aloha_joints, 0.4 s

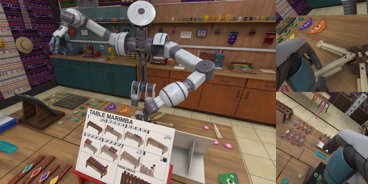R joints 9 117 14 118 98 -57 38, 558 -413 1378, 0 0 -100, 100 0 0, 119, tips 21 -14 152, 30 130 154, 6 130 155. L joints 81 53 -106 101 114 -52 -86, 494 187 834, 1 0 -100, 44 90 0, 11, tips 24 -35 133, 26 -78 135, 9 -56 79. Torso joints 560. Base. Camera 1330 492 1536, -84 -34 -43, -37 93 1
[1.411, 0.930, -1.848, 1.767, 1.985, -0.909, -1.495, 0.09, 0.024, -0.035, 0.133, 0.026, -0.078, 0.135, 0.009, -0.056, 0.079, 0.152, 2.035, 0.236, 2.063, 1.709, -0.997, 0.659, 1.00, 0.021, -0.014, 0.152, 0.030, 0.130, 0.154, 0.006, 0.130, 0.155, 0.560, 0.000, 0.000, 0.000]

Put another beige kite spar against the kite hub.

[1.396, 0.917, -1.853, 1.740, 1.992, -0.907, -1.512, 0.00, 0.025, -0.043, 0.131, 0.027, -0.070, 0.131, 0.009, -0.055, 0.079, 0.151, 2.037, 0.237, 2.063, 1.710, -0.997, 0.659, 1.00, 0.021, -0.014, 0.152, 0.030, 0.130, 0.154, 0.006, 0.130, 0.155, 0.560, 0.000, 0.000, 0.000]
